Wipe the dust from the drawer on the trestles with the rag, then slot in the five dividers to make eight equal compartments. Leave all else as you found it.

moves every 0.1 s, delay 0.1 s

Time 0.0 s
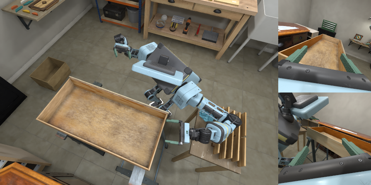C559 R481711458523508403413457476110e489776540 L552708308401507514514493599110e671732330

hold
R500498500 L500498500
R501494501e500494499 L501493501e498502498
R501488501e501489498 L501487501e498500496
R501482500e502483499 L501482501e498493496
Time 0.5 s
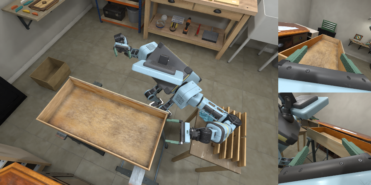C559 R481708458523508403413457476110e488773540 L552704308401507514514493599110e671732329

R501478500e502479500 L501479500e498488496
R500475500500500501500e501475501 L500475500499500500500e497486495
R500473500e500473502 L500472500e496484495
R500476500e501476501 L500476500e498483497
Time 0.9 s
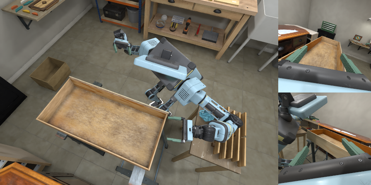C559 R482697458523508403413456476110e489762540 L553693308401507514514494599110e669726327

R500478500e502478501 L500478500e499482498
R499479500e502479501 L500479500e499482498
R499479500e502479501 L500479499e499482498
R500479500e502479501 L500479499e499482499
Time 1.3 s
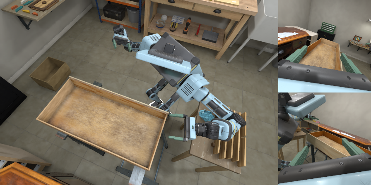C559 R481687458523508403413457476110e489752541 L553684308401507514514494599110e669718326

R500480500e502480500 L499480500e499482499
R500478500e501479500 L499479500e498482498
R500477500e500477501 L500477500e498482498
R500478500e501479501 L500479500e499482499
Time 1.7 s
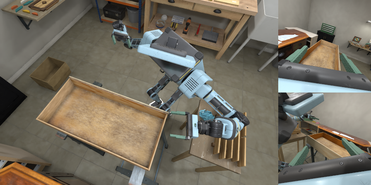C559 R482677458523508403413457476110e489742541 L552674308401507514514494599110e668710325

R499479499e501479501 L500479500e498482498
R499478499e500479500 L500478499e498483498
R499478500e500478500 L500477499e497483498
R500480500e501480500 L499480499e498483499
